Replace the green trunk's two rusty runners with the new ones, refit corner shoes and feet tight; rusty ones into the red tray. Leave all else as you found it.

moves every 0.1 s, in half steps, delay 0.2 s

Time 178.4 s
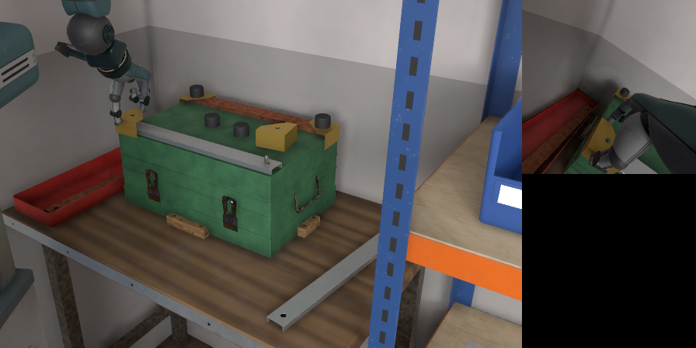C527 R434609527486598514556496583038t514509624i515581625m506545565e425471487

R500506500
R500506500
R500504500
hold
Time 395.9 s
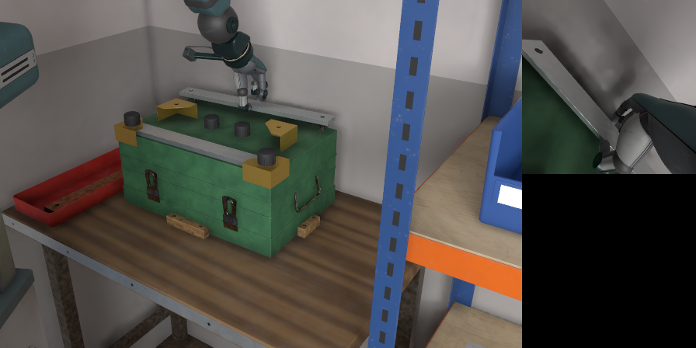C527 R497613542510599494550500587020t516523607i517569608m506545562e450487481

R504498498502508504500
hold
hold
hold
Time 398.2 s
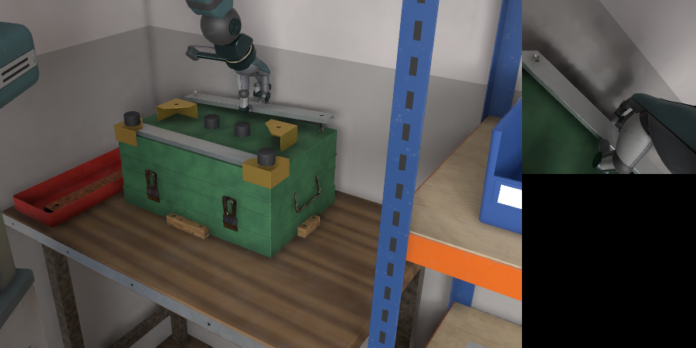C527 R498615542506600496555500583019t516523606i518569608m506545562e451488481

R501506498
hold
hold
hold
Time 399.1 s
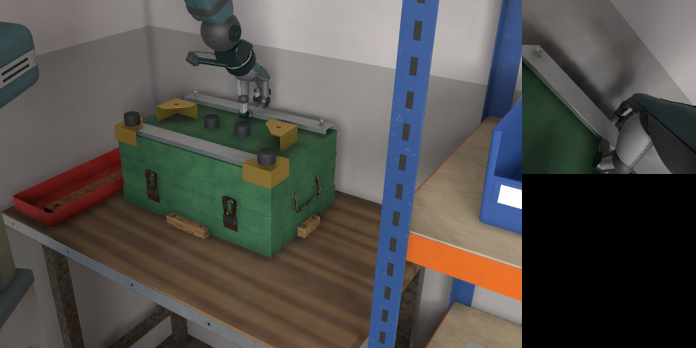C527 R498618542506600496555500583019t517523606i518569608m506545562e452491481

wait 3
Rt500505498i500494498
Rt500499500i500499500
Rt500498500i500502500
Rt500495500i500504500
Rt498492502i499509500m500499503
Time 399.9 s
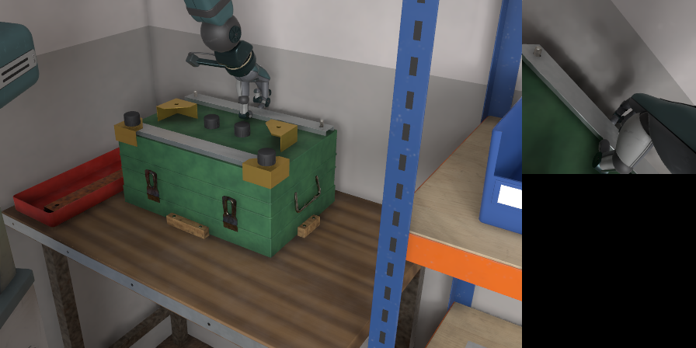C527 R498618542507600496555500583020t516522607i517570608m506545562e452491481

Rt499493501i499508499m500498507
Rt500497500i499505499m500498507
Ri499501499m500499507
Rm500500505
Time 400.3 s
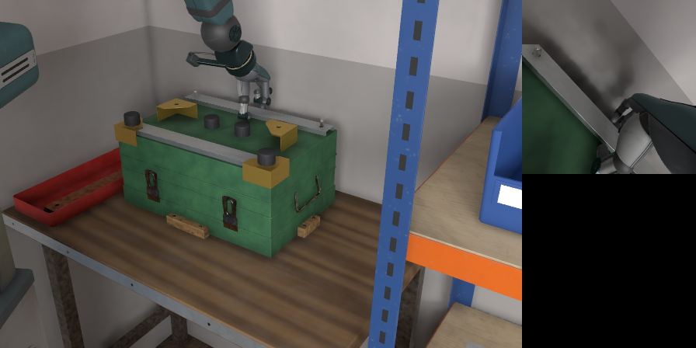C527 R498618542507600496555500583032t515515608i516579608m506544567e452491481

hold
Rm500500502
hold
Rm500500501
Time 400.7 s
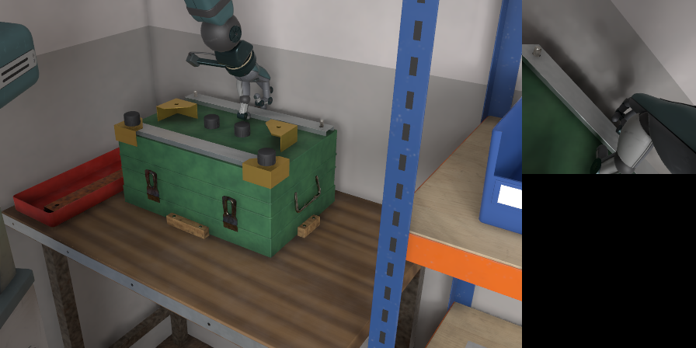C527 R498618542506600496555500583031t516515607i516579607m506543574e452491481

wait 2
R500484500
R500470500
R500460500
R500460500
R500464500
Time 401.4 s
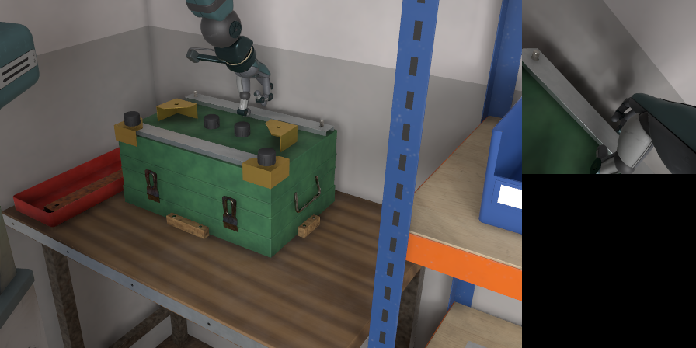C527 R498614542507600496555500583031t516515607i516579607m506543574e451486480

R500470500
R498484499
R500494500
hold
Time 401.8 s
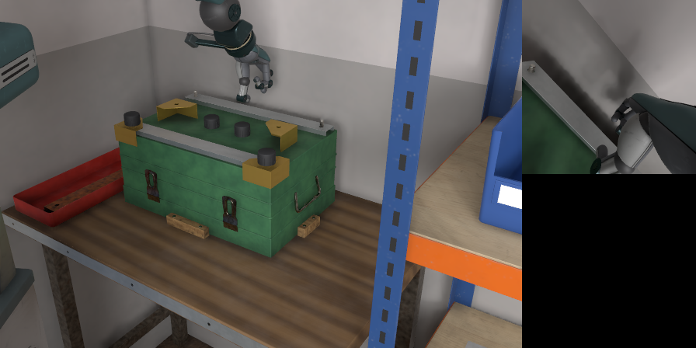C527 R498607542507600496555500583031t516515607i516579607m506543574e450482479

hold
hold
R498480499
R493464499
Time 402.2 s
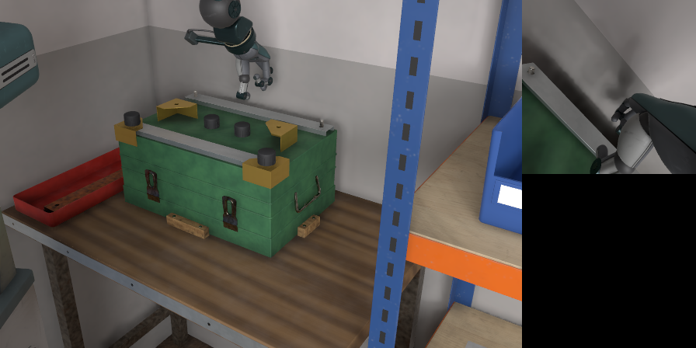C527 R498606542506600496555500583031t516515607i516579607m506543574e450482479

R470464498502502504500
R441480492504504508500
R417492493507506511500
R404500493507504511500
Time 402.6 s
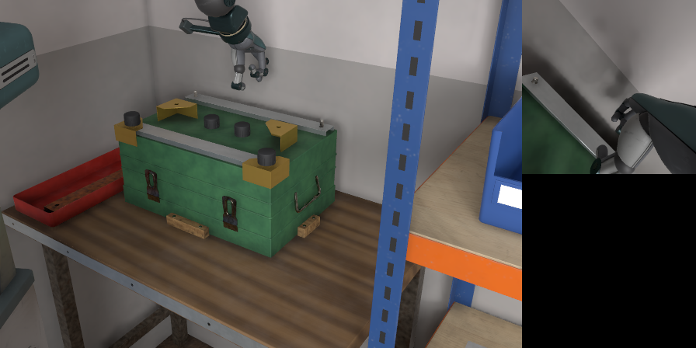C527 R492600541504600497556500583031t516515607i516579607m506543574e446475477

R400504492505504512500
R398506490507504514500
R399504493505504512500
R403504494504502514500
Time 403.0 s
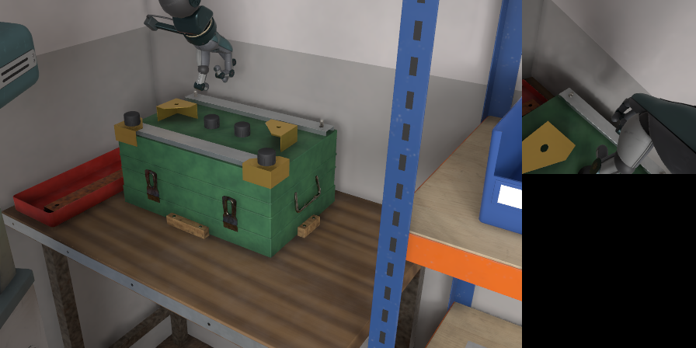C527 R472601539496600502559501581031t516515607i516579607m506543574e439470479

R422504497504502511500
R446504496502500507500
R470502498
R489500501500500503500
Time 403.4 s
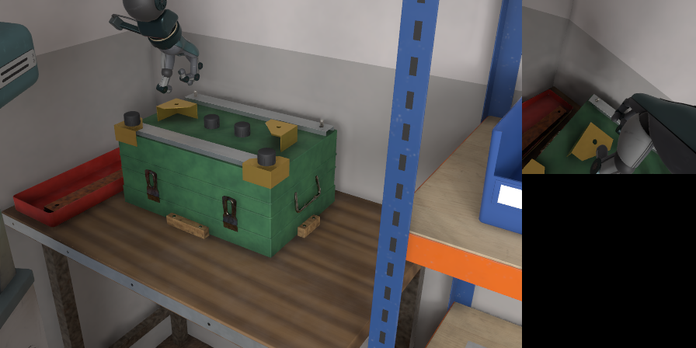C527 R455602538489599505560503580031t516515607i516579607m506543574e432467481

hold
hold
Ri500500501
Rt500499504i499503506
Rt503492512i499511514
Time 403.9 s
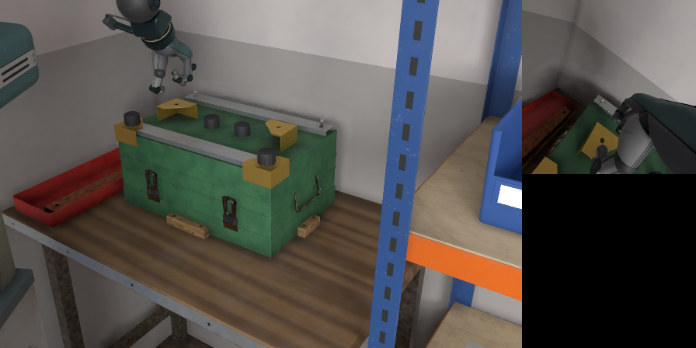C527 R454602538488599505560503580031t516515607i516579607m506543574e431467481

Rt500483515i499520515
Rt498477511i501521509
Rt499482505
Rt500490500i501505499
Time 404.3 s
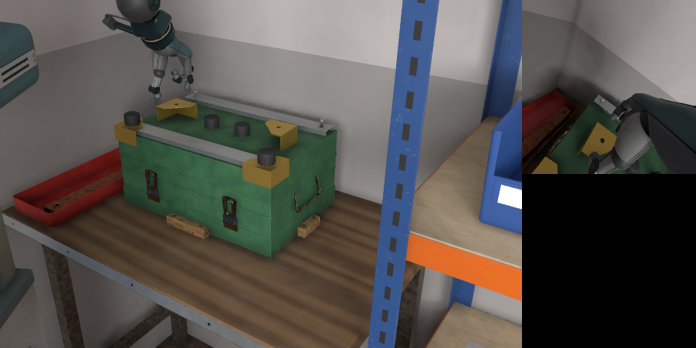C527 R454602538488599505560503580058t517498623i514600624m506543574e431467481

Rt499496499i500501500
hold
hold
hold
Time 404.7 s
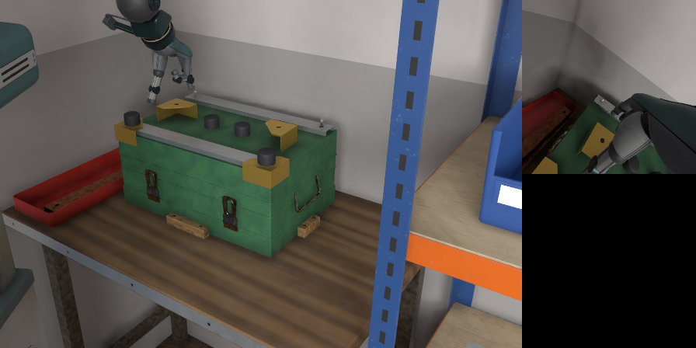C527 R454602538488599505560503580072t515488623i515606624m506543574e431467481

R500506500t500508501i500496501
R498512499t500515502i500489502
R498516499i500488501
R500516500i500494500
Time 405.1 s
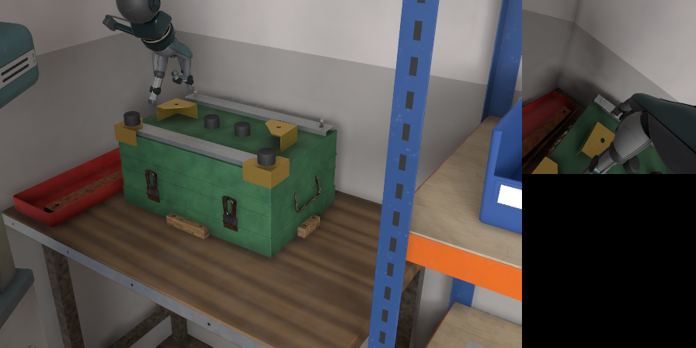C527 R454603538488599505560504580063t515494624i515600625m506543574e432468481

R500514500i500496500
R500514500t500494499i500497500
R500516500t500500499i500489501m500500498
R500514500t500499499i500499500m500501500
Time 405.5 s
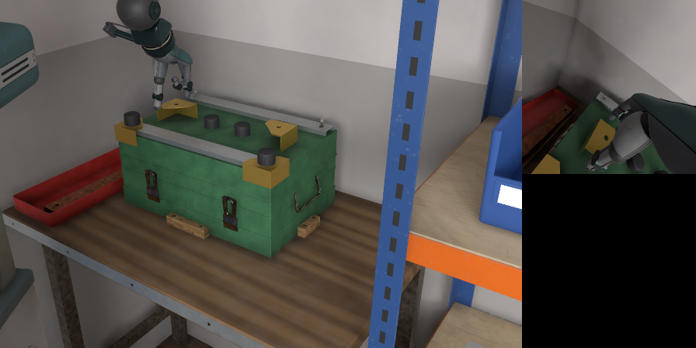C527 R454606538488599505560503580050t515502626i515592625m506543574e432470483

R500508500t500500499m500500501
Rt500500499m500500501
Rt500501500i500497500
Rt500510501i500488500m500500497
